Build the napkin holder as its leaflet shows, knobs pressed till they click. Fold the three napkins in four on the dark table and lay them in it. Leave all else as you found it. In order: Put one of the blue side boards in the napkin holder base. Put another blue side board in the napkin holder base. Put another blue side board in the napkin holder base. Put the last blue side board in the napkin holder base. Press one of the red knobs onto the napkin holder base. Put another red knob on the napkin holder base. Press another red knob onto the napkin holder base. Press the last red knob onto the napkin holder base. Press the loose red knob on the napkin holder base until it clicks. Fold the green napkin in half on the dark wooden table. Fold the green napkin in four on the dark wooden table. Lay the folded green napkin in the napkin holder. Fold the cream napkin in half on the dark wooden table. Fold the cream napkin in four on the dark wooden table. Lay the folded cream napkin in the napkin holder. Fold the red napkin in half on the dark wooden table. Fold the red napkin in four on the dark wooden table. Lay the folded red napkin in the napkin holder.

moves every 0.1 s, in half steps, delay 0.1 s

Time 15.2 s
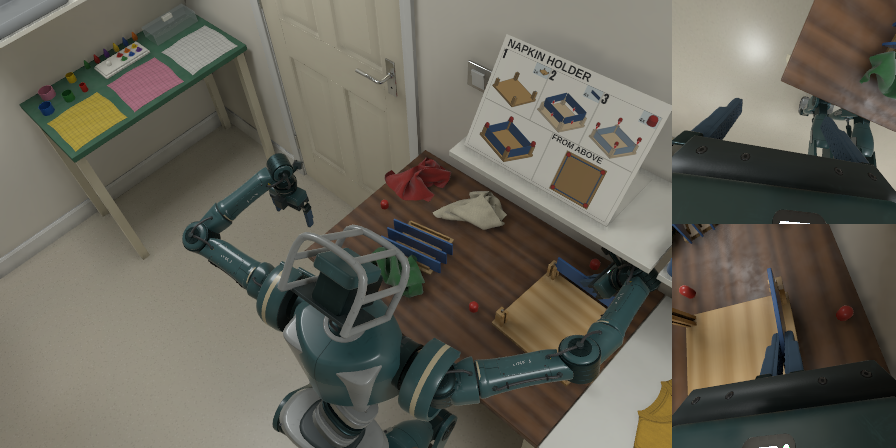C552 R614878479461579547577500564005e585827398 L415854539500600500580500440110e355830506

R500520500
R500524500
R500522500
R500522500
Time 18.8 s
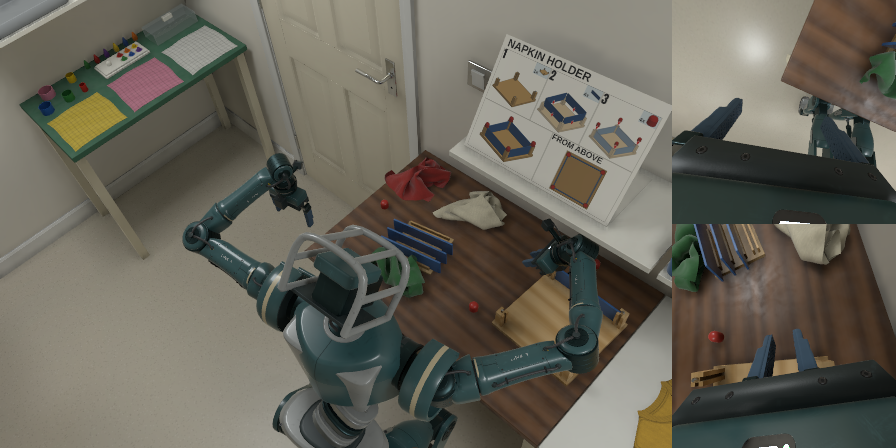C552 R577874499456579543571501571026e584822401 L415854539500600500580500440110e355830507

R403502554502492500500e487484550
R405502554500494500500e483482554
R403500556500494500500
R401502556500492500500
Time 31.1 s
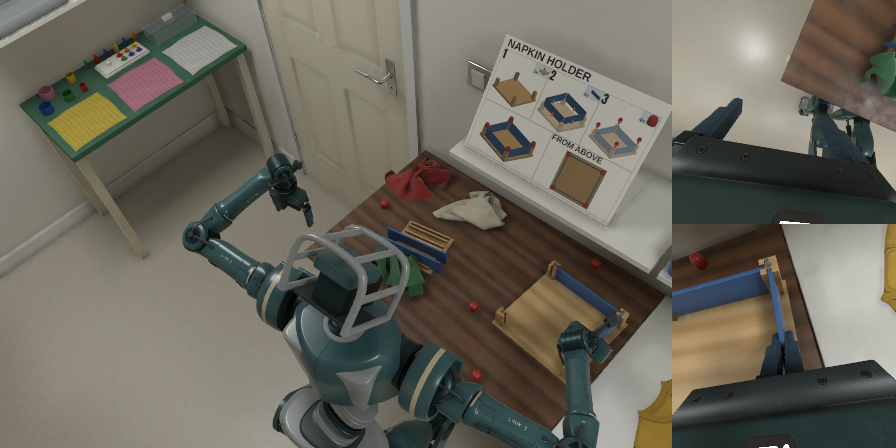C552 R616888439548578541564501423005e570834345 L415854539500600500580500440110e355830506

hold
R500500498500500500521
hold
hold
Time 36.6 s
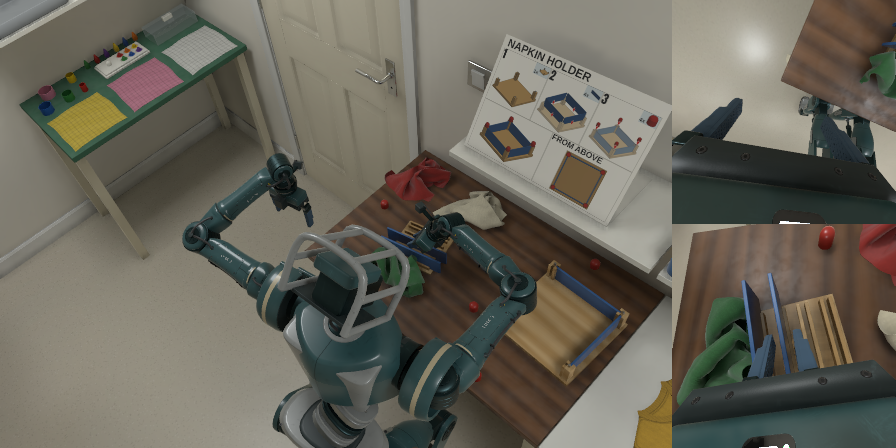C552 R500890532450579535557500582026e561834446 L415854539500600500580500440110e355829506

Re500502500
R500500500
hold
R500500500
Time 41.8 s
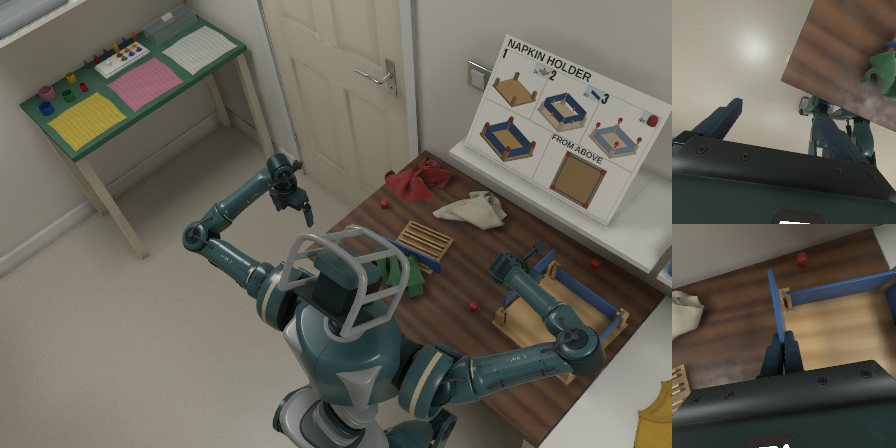C552 R580870482547579540565500424005e581806392 L415854539500600500580500440110e355830506

hold
hold
hold
R500502500
R498504500
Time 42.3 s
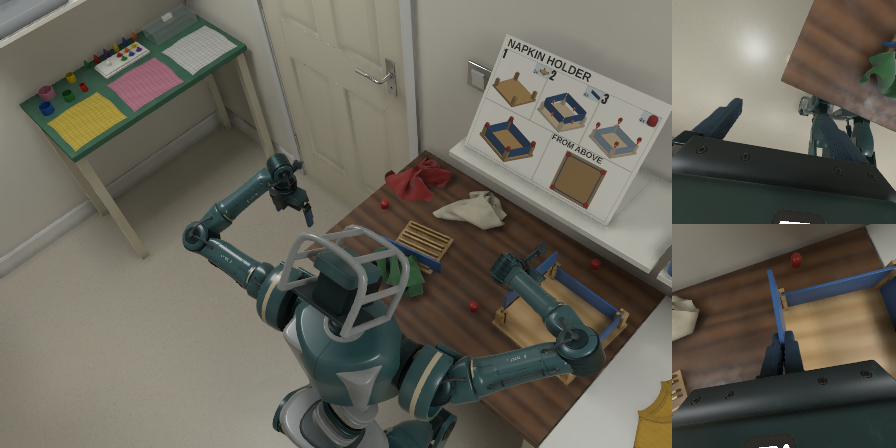C552 R581870482548579539563500423005e581806393 L415854539500600500580500440110e355830506

R498508498
R498510498502498500500
R500510498
R500510500e504514500
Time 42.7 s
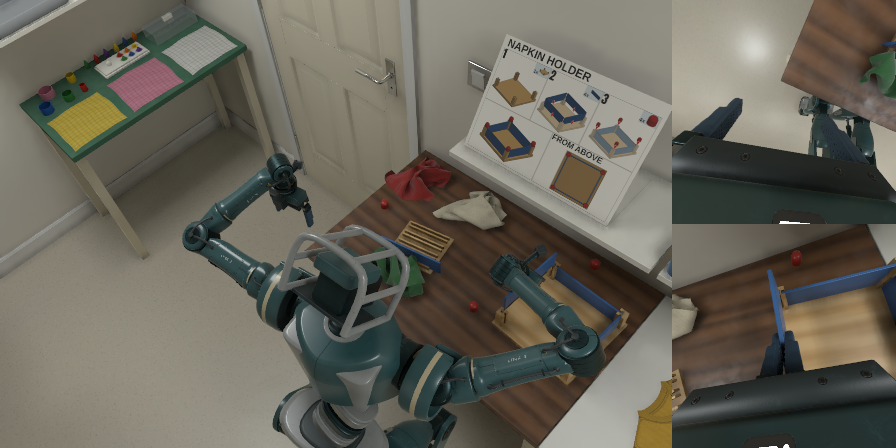C552 R581872482548579540564500423005e581807393 L415854539500600500580500440110e355830506

R500508500e506518499
R500504500e506516495
hold
hold
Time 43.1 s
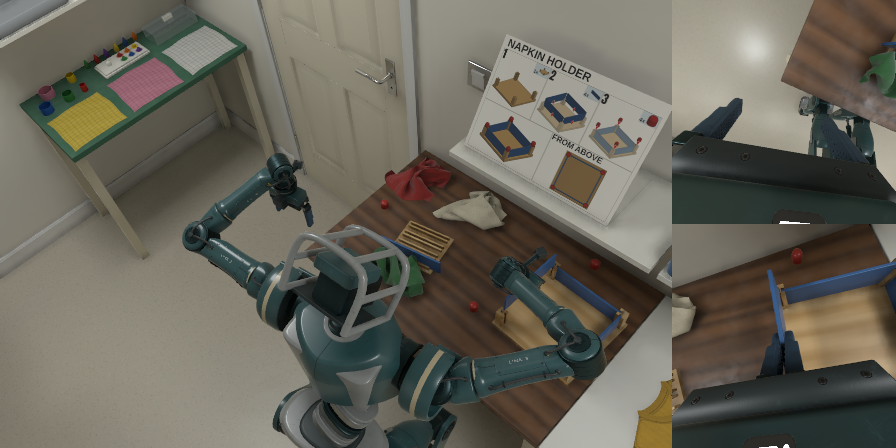C552 R581874482547578540564501423005e582810392 L415854539500600500580500440110e355830506

R500500500
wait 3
R500502500
R500502498500502500500
R500504498
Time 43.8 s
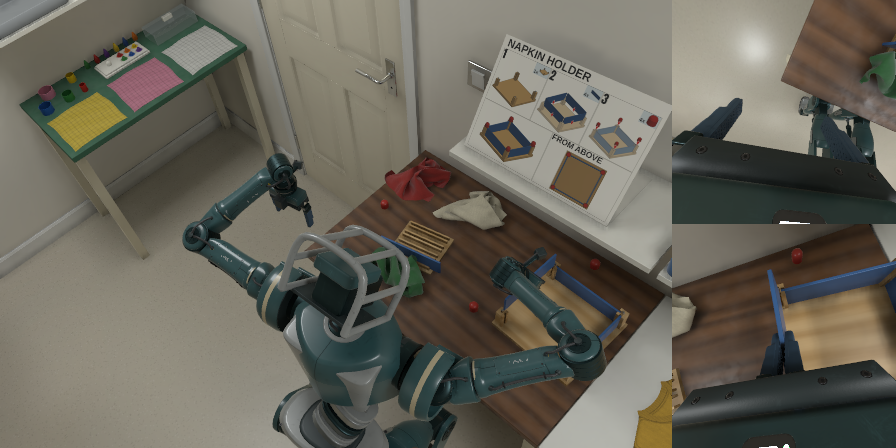C552 R581874482547578540564500423005e582810392 L415854539500600500580500440110e355830507

R500506500
R500510500
R500512500
R500510500
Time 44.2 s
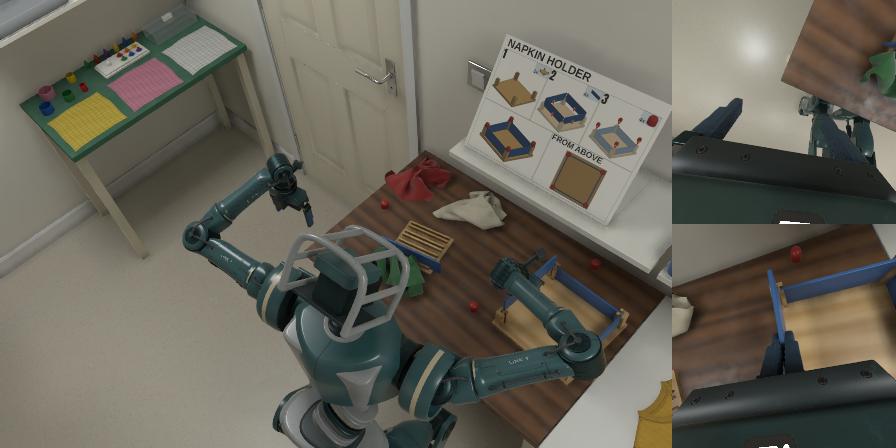C552 R581875481548578540563500423005e582811393 L415854539500600500580500440110e355830507

R500508500
R500506500
hold
hold
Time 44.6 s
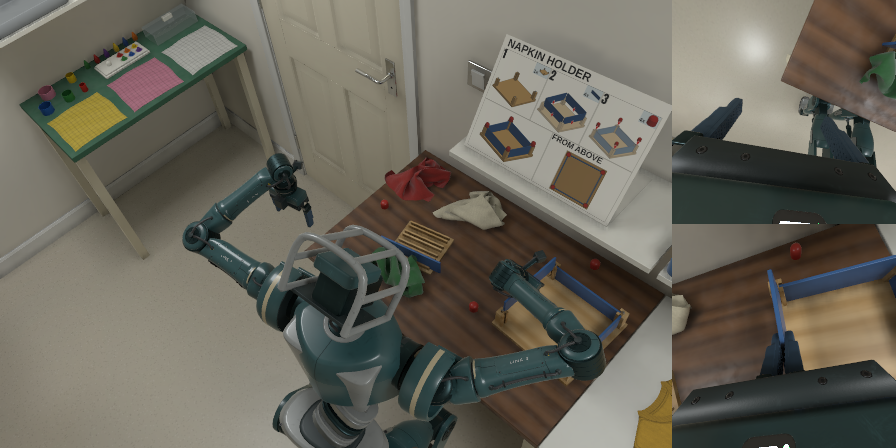C552 R581877481548578540563500423005e582812393 L415854539500600500580500440110e355830507

hold
R500502500
R500506500
R500510500
R500514500
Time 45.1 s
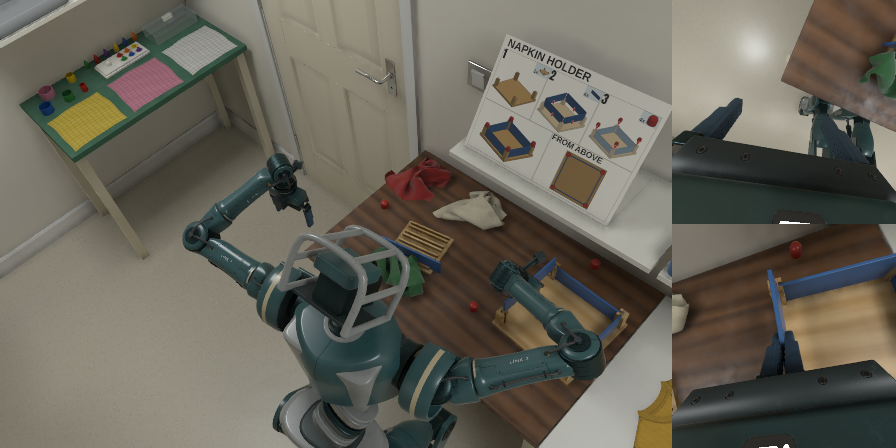C552 R581878481548578540563501423005e583812393 L415854539500600500580500440110e355830507

R500520500
R500522500
R498522500
R498522500
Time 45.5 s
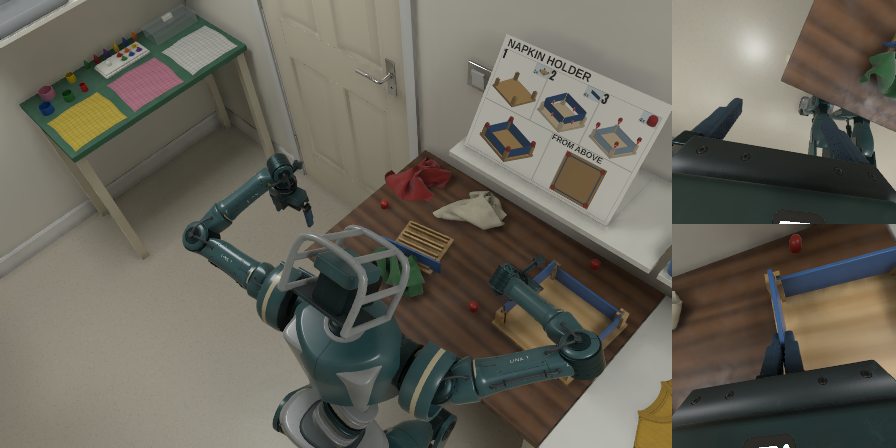C552 R581882481548578540563501423005e583814394 L415854539500600500580500440110e355830507

R500522500500498500500
R500522500
R500518500
R500514500
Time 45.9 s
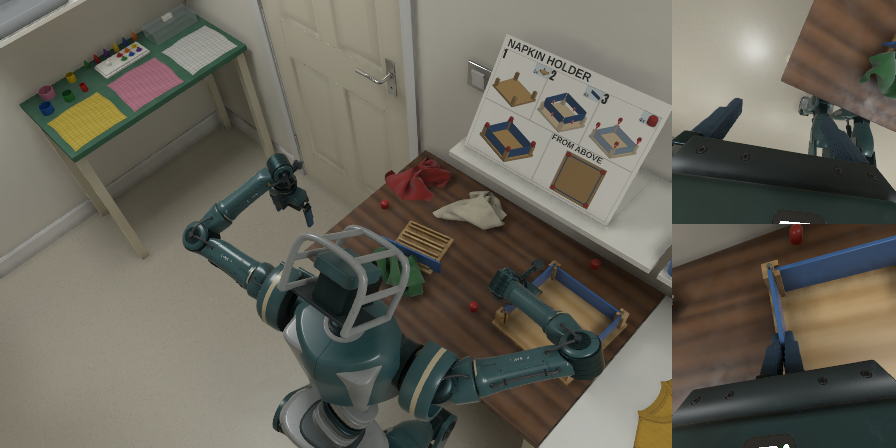C552 R581887482547578540564501423005e583816395 L415854539500600500580500440110e355830507

R500510500
R500506500
hold
hold
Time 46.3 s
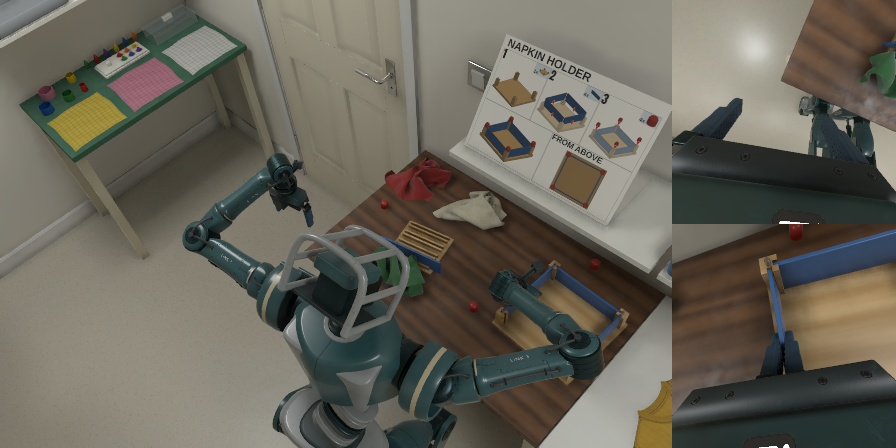C552 R581889482547579540564501423005e584817396 L415854539500600500580500440110e355830507

hold
R500500500500500500521
hold
hold
hold
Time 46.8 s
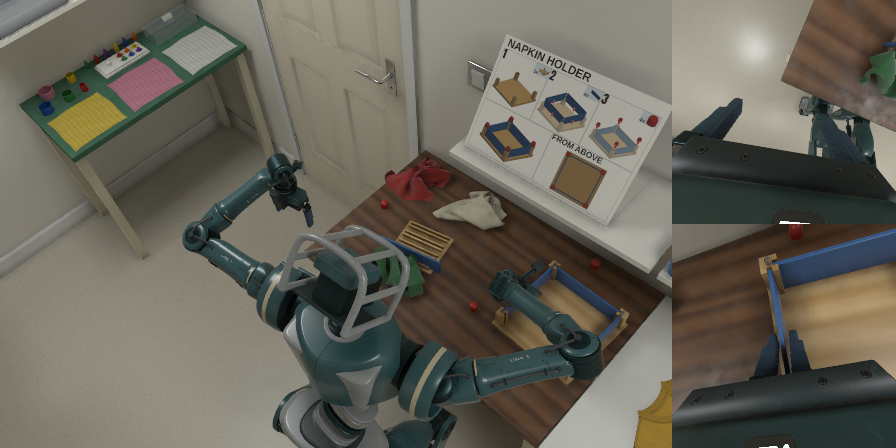C552 R581889482547579540564501423020e584817396 L415854539500600500580500440110e355830507

hold
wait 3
R500494500e498488500
R500484500
R500472500
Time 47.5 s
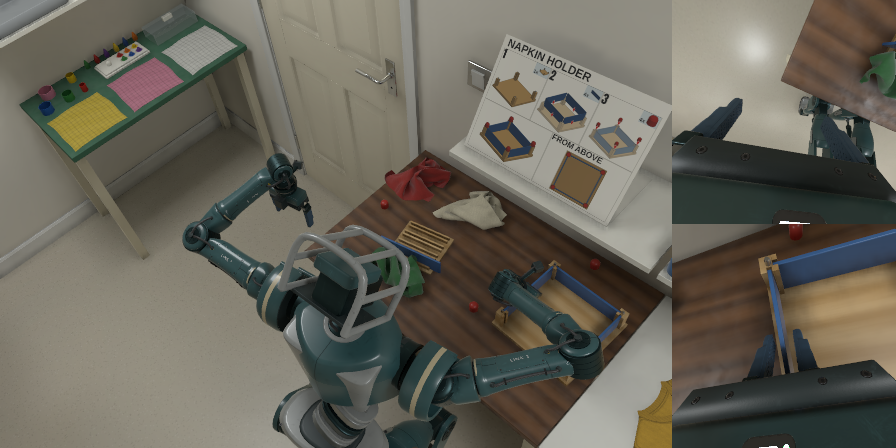C552 R581889481547579540564501423026e583816396 L415854539500600500580500440110e355830507

R500464500
R498456502
R496452502500498500500
R489456507500492500500
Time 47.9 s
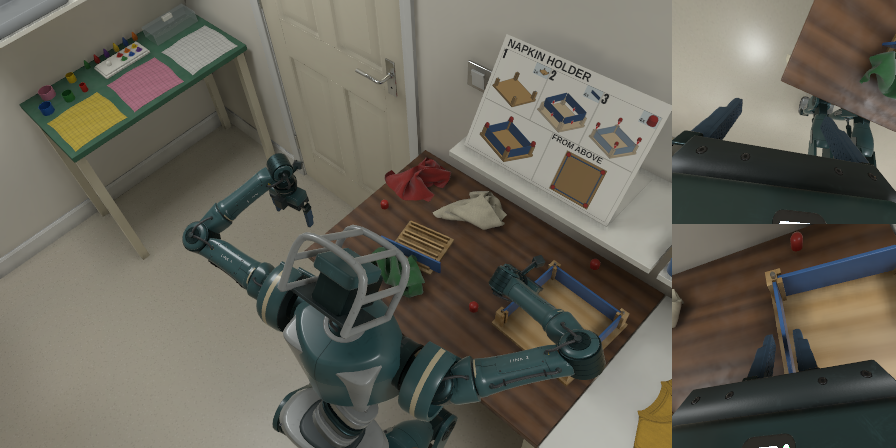C552 R581882482547579540564501423026e583813394 L415854539500600500580500440110e355830507

R477466512500484500500
R464482520500476500500e496486504
R454490527502472500500e497488510
R449498531500468500500e498494516
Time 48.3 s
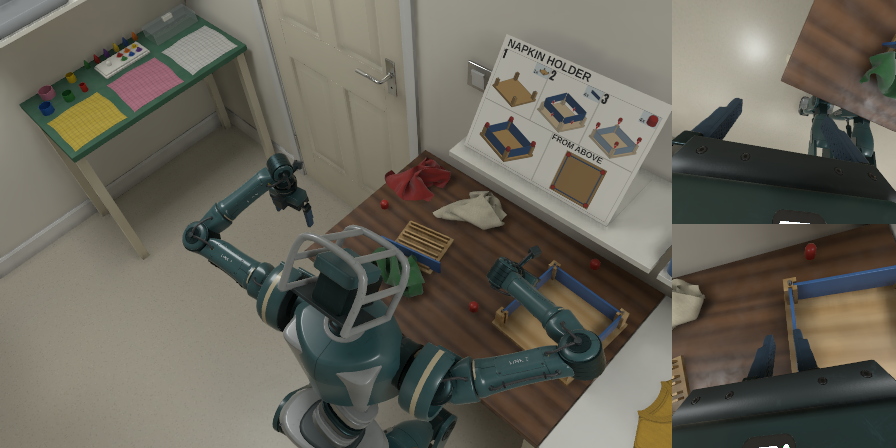C552 R576874484543578545572501431026e582810393 L415854539500600500580500440110e355830507

R445502532500466500497e498498518
R443502532500464500500e498498518
R443500532500464500500e498496518
R443500530500464500500e496496520
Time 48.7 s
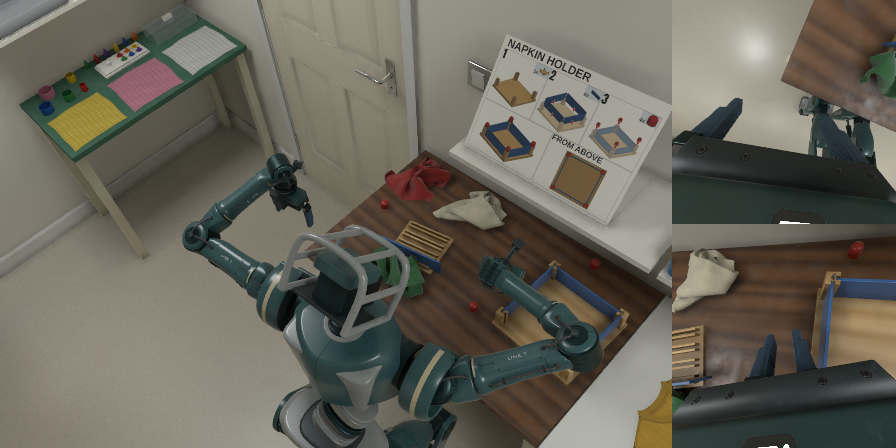C552 R564874491531578554587500451023e582809397 L415854539500600500580500440110e355830506

R443500530500464500500e496496522
R443500530500464500500e496496524
R443500532500464500500e495496527
R443502530500464500500e495498527
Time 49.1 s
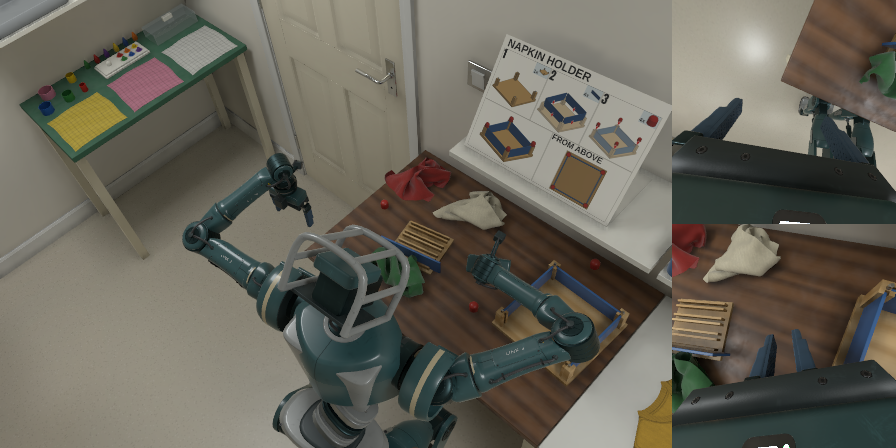C552 R553874496517579559596500472023e581808402 L415854539500600500580500440110e355830507

R444502528500464500500e493498529
R444500528502466502500e491498531
R442500528502466502500e489496533
R442502528500464500500
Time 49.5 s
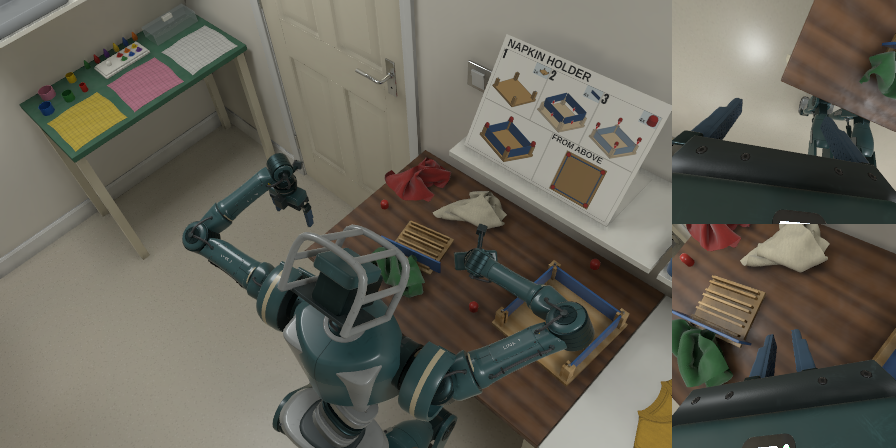C552 R540874503499578562600500501023e579807409 L415854539500600500580500440110e355830507

R442500528500464500500
R442500526500464500500
R444502526500464500500
R444502526500464500500
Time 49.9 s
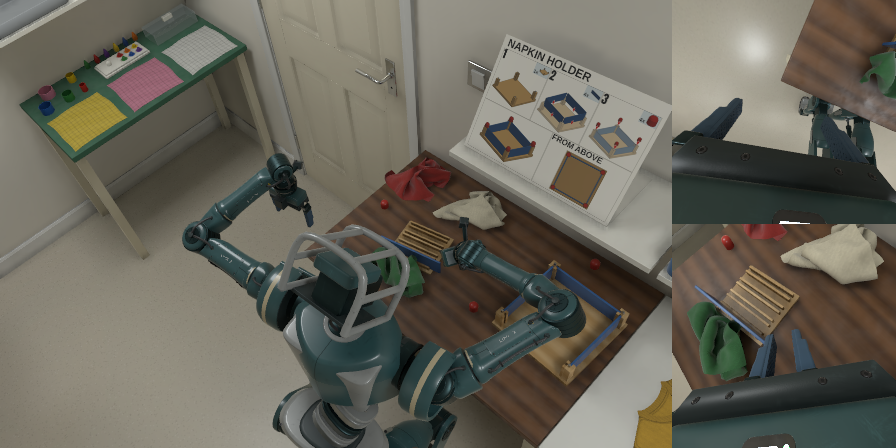C552 R527874509483579559596500528023e576807417 L415854539500600500580500440110e355830506

R444500526500466500497
R444500526500466500500
R444502526500464500500
R444502524502464500500
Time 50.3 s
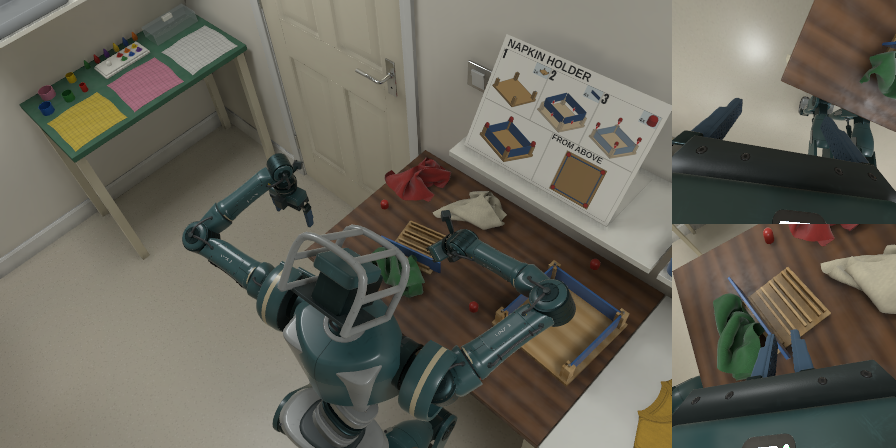C552 R515875515468579553586500552020e573811425 L415854539500600500580500440110e355830506

R444502524502464500500
R446504523500466500500
R448506523500468500500
R450512523500474500500
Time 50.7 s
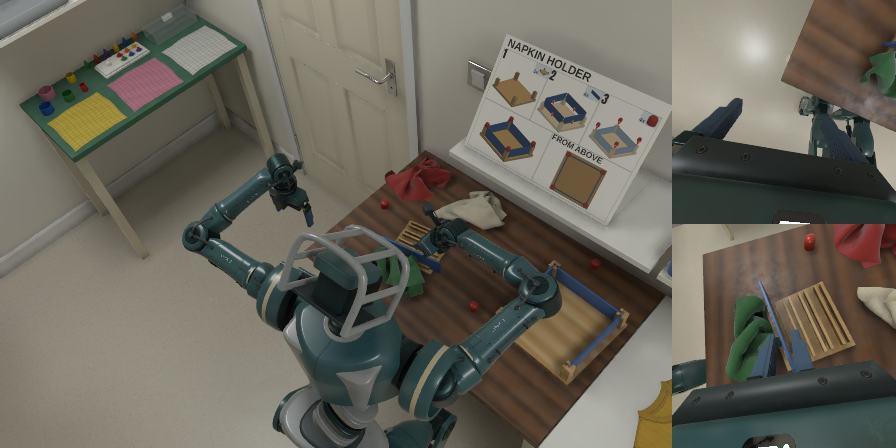C552 R503875520455579543569500572020e570818435 L415854539500600500580500440110e355830506

R456518522500482500500
R466526521502490500500
R476534517502494500500
R483540512e484514518
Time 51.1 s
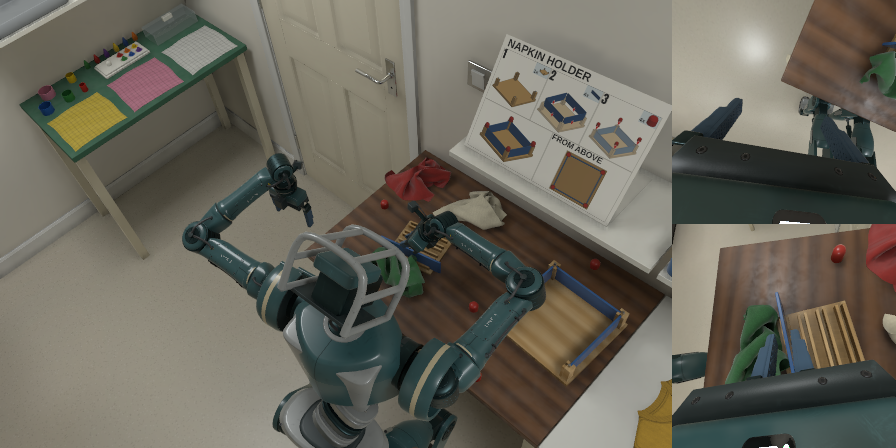C552 R493879524450579536558500582020e564824443 L415854539500600500580500440110e355830506

R491538507e487510513
R496532504e495514507
R500530502
R500524500
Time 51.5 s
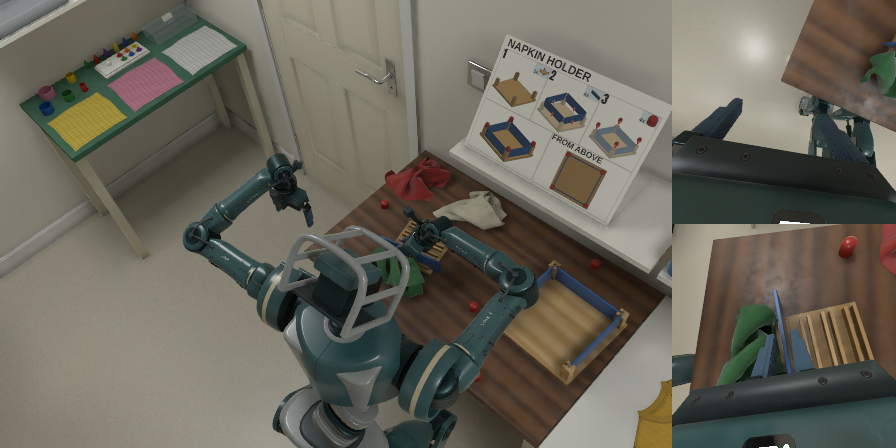C552 R491887526449578535557500582020e561828446 L415854539500600500580500440110e355830507

R500518500
hold
hold
hold
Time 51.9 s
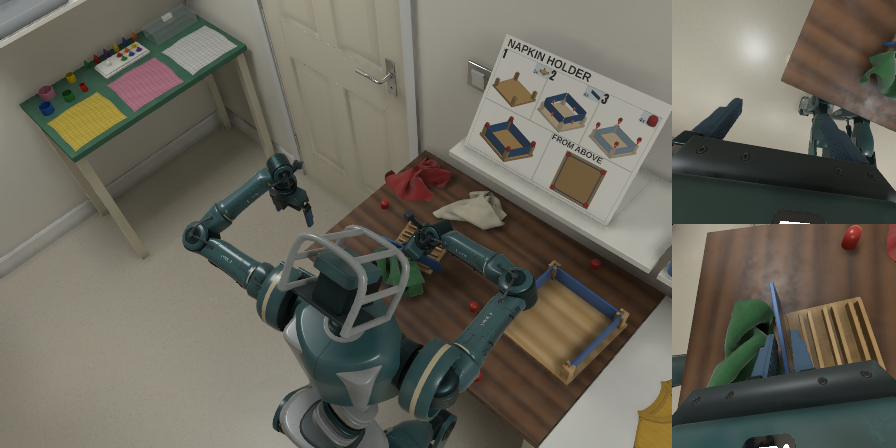C552 R491891526449578536557500582020e561830446 L415854539500600500580500440110e355830507

R500500500500500500480
hold
hold
hold
hold
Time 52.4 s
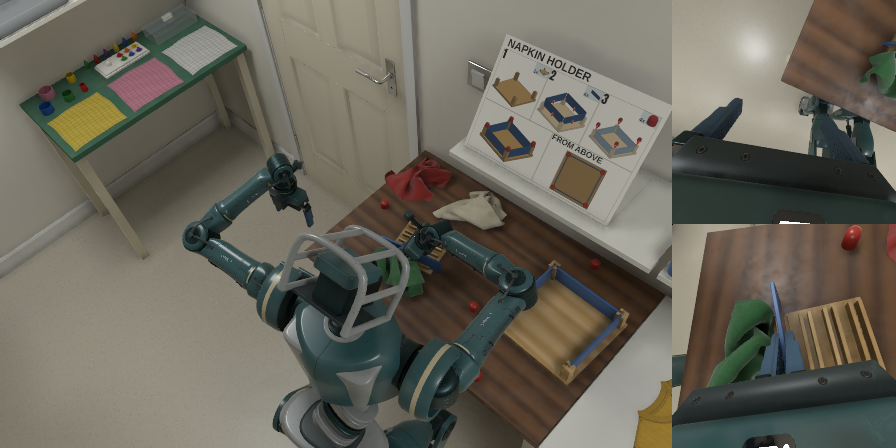C552 R491890526449578536557500582006e561830446 L415854539500600500580500440110e355830507

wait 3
R500496500
R500490500
R500478500
R500470500
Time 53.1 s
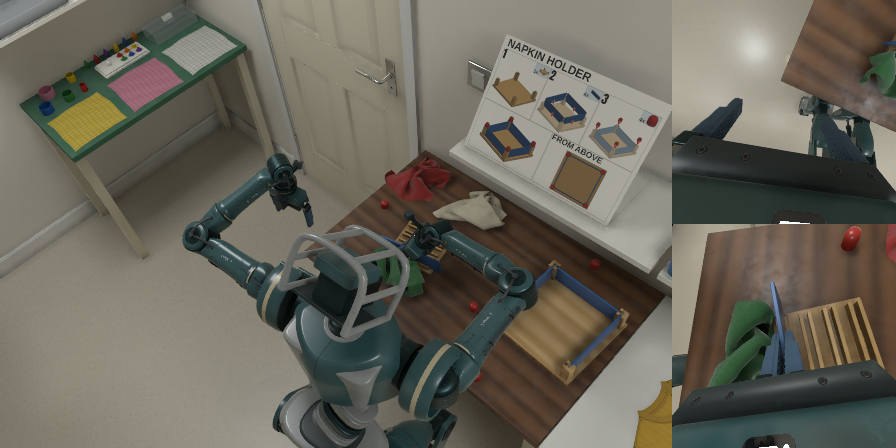C552 R491890526449578536557500582005e561829446 L415854539500600500580500440110e355830507

R502460498
R502452496
R505446493
R511444489
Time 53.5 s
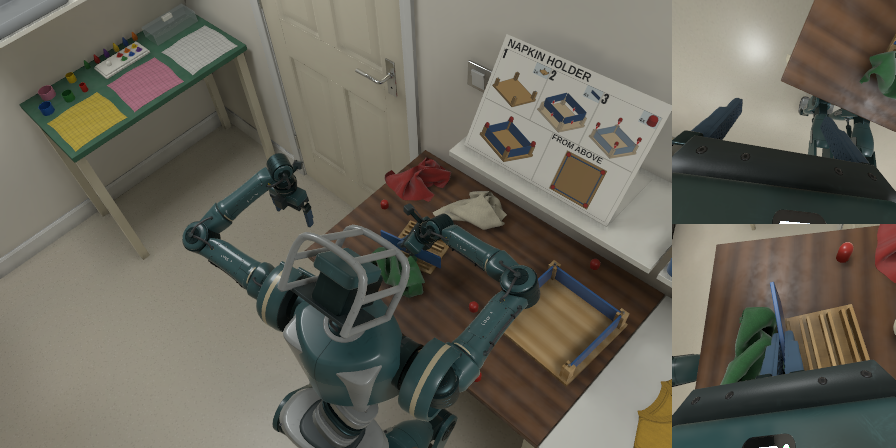C552 R491882526449578536557500582005e562825445 L415854539500600500580500440110e355830507

R520450478498502500500
R531460465498504500500
R547472451500504500500
R558486440500504500500
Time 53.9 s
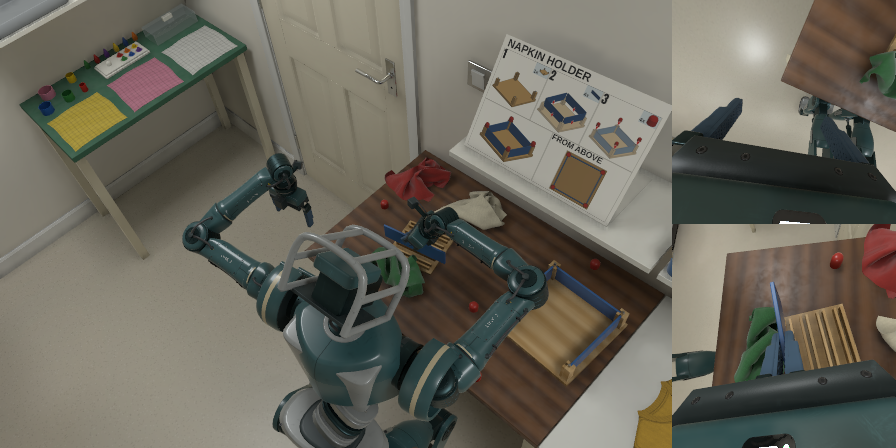C552 R495871521450579536558500581005e566819440 L415854539500600500580500440110e355830507

R566494431500506500500
R569498427498508500500e547490411
R571500427498508500500
R571500427498506500500
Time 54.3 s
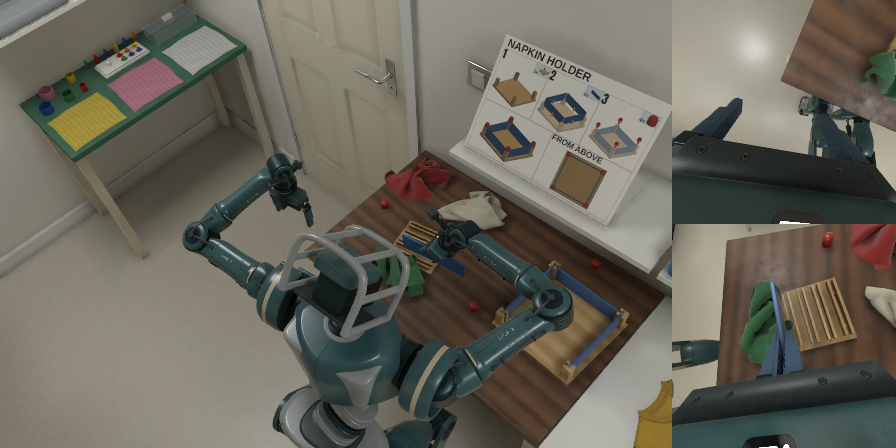C552 R507869509451578539562499579005e576817423 L415854539500600500580500440110e355830506

R571500427500506500500
R571500427500506500500
R571500427498506498500
R573500426498508498500
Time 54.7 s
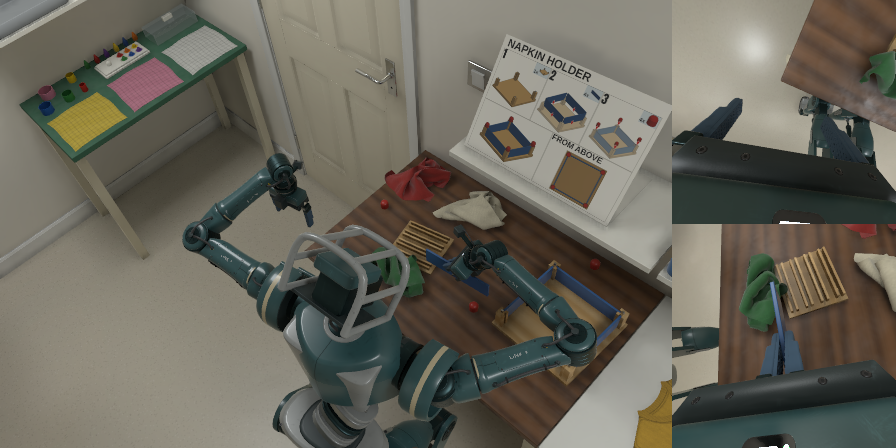C552 R523869493453578541566500575005e583819401 L415854539500600500580500440110e355830506

R573498426500508500500e500512398
R571498427500506500500
R571498427498506500500
R571500427498508500500
